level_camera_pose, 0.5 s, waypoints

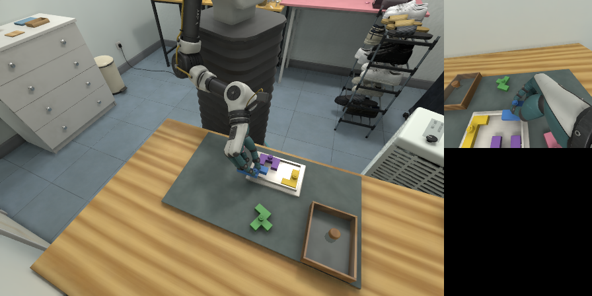R 75 493 343, 51 74 -44, -66 1 -75, 4, tips 16 32 125, 16 58 126, 6 44 67, -10 41 60, -21 40 54. Base. Camera 569, -3 76 65, 100 4 0
R519623336551574456434501425004t500500500i500500500m500500500r500500500l500500500 B500500500

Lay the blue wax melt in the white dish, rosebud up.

R537626334552574458436502423000t501506498i500494498l500499500
